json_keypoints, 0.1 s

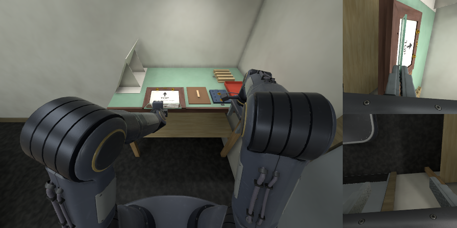R 445 -299 991, 0 0 -100, 100 0 0, 100. L 561 62 971, 86 0 -50, 50 0 86, 2. Base. Head 0 46. Camera 53 -1 1451, 69 0 -72, 0 -100 0
{"right": {"points": [445.1, -298.8, 1111.2, 385.0, -299.0, 991.2, 505.4, -298.6, 991.3]}, "left": {"points": [456.9, 62.5, 1031.4, 566.1, 62.1, 980.5, 555.0, 62.1, 961.4]}, "base": [0.0, 0.0, 0.000], "head": [-0.001, 0.801]}

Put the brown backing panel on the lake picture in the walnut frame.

{"right": {"points": [445.4, -299.2, 1111.3, 405.3, -299.3, 991.3, 485.7, -299.1, 991.3]}, "left": {"points": [451.8, 62.1, 1043.9, 560.7, 61.7, 992.6, 550.8, 61.7, 975.3]}, "base": [-0.1, 0.1, 0.000], "head": [0.002, 0.800]}
